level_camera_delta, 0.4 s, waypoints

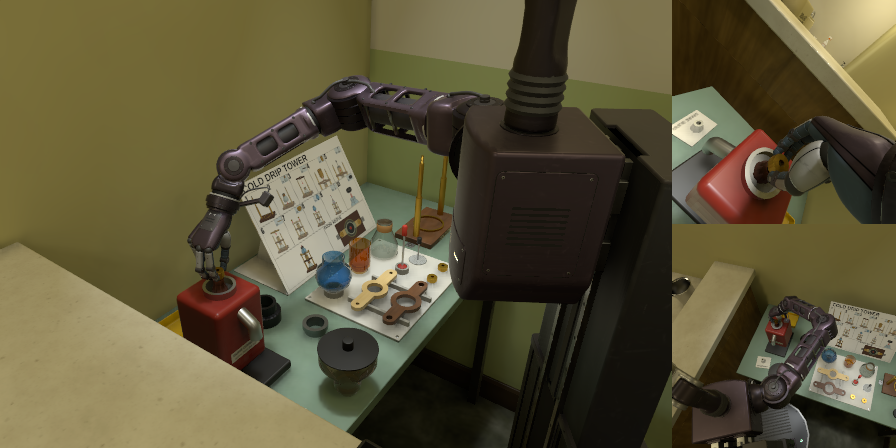R -230 613 882, 1 100 0, -48 1 -88, 17, tips 13 24 104, 21 53 106, 6 54 105, -8 35 48, -18 34 43. Base. Camera 860, 0 50 87, 100 0 0

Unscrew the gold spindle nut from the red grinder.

R500500500499411501485t501517494i498490497m500491497r500500500l500500500 B500500500
